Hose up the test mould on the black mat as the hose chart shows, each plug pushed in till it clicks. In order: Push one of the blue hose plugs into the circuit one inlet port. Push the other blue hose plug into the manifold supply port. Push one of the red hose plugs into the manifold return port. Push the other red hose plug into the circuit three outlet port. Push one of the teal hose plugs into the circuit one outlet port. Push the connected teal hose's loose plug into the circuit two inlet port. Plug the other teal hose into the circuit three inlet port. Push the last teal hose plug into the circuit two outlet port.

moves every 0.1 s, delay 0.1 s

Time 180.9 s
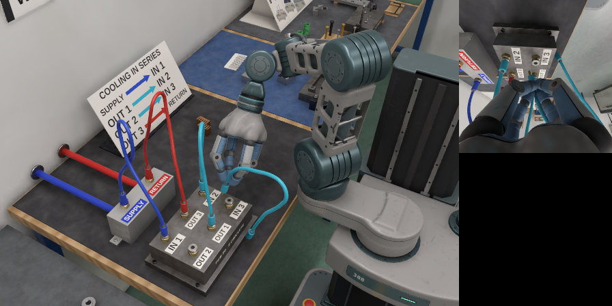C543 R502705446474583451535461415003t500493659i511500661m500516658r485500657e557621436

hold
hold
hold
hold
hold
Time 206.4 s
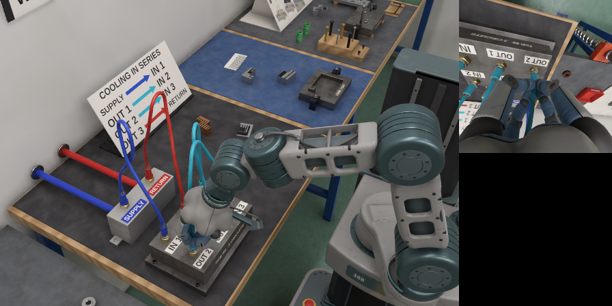C543 R481712408468594512414476455003t500488657i509500661m500510661r484500659e568625385

Rt500508496i478500488m500478488r516500492
R501497500t500509496i477500487m500477487r517500491
Rt500509495i476500486m500476486r518500490
Rt500510495i475500485m500474485r519500489
Rt500511494i474500484m500473484r521500488
Rt500512494i473500483m500472483
Rt500512493i471500482m500471482r523500487
Rt500510494i475500484m500475484r520500488
Rt500501497i492500491m500491491r508500493
Rt500490500i511500496m500510496r494500498
Rt500486501i517500497m500516497r490500499
R501497499t500486502i518500499m500518498r489500500
Rt500493501i512500500m500511500r490500501
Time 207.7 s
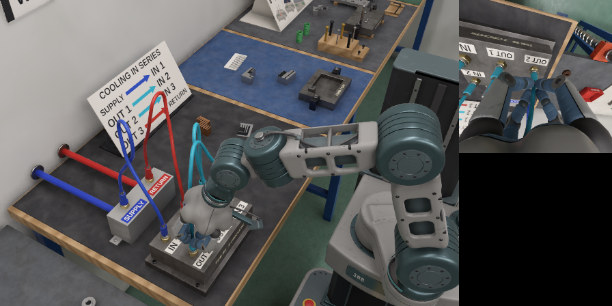C543 R481712408468594512414476455017t500480656i515500657m500516657r480500657e568625385

Ri505500500r493500500
Ri501500500r496500500
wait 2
Rr501500500
Rm500499500r502500500
R505496498
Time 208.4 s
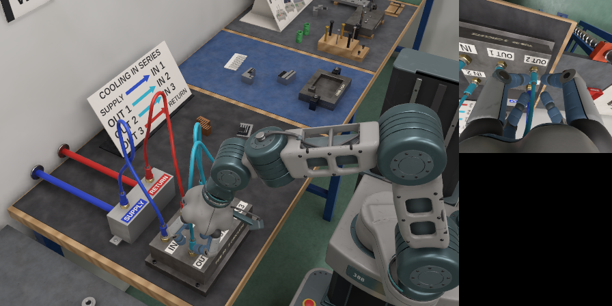C543 R481712408468594512414476455035t500473657i527500657m500527657r470500657e568625384

R514487495r503500500
R522478493
R527472491
R528470490
R527468490
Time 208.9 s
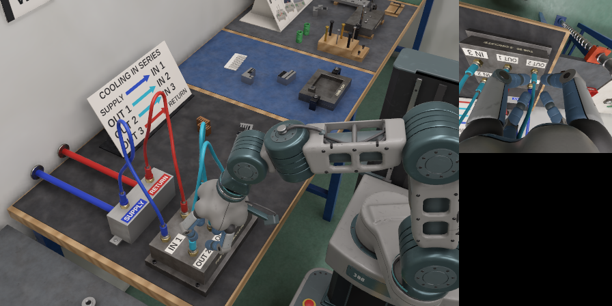C543 R490703405467594512414476455034t500473657i527500657m500526657r473500657e578623382

R526467491
R525466491
R523468492
R520471493
R514479495
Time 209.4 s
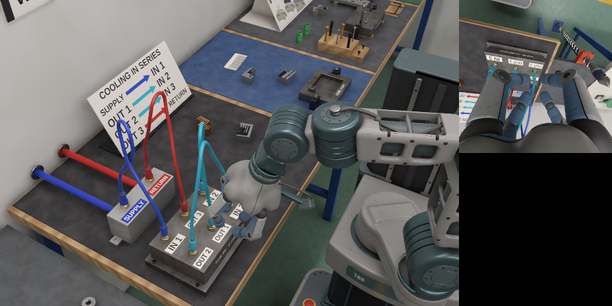C543 R503686400467594512414476455034t500473657i527500657m500526657r473500657e595621380

R506490497
hold
hold
hold
hold
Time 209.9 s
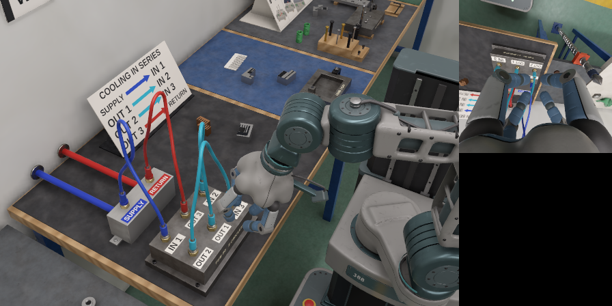C543 R507681399468594512414476455034t500473657i527500657m500526657r473500657e599621380

hold
R499501501
hold
hold
hold
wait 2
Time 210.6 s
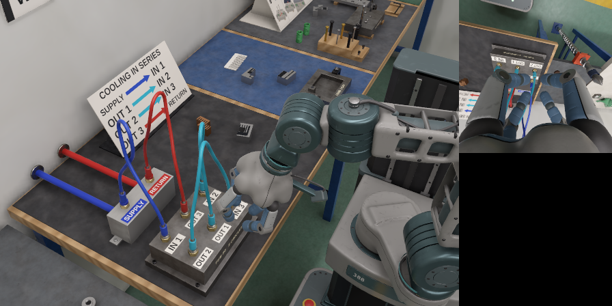C543 R507681399468594512414476455034t500473657i527500657m500526657r473500657e598621380

hold
hold
hold
hold
hold
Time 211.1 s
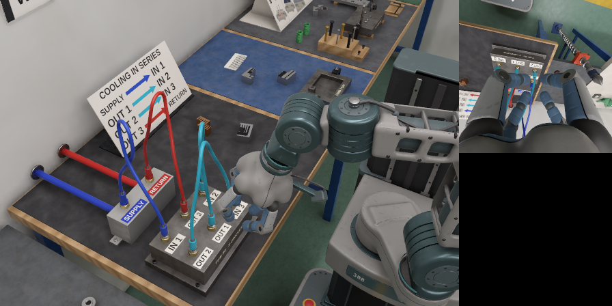C543 R507681399468594512414476455034t500473657i527500657m500526657r473500657e598621380

done
